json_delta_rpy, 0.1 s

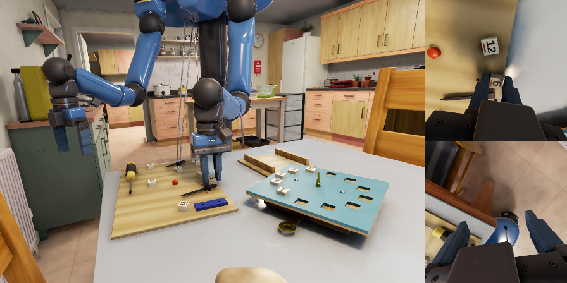R 590 -148 103, 0 0 -100, 0 -100 0, 94. L 487 251 27, 0 0 -100, -65 76 0, 25. Base. Camera 1005 506 267, -88 -42 -24, -42 91 -5

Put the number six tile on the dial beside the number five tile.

{"left": {"position": {"x": -0.1, "y": 0.4, "z": -0.6}, "grip": 0.00}}
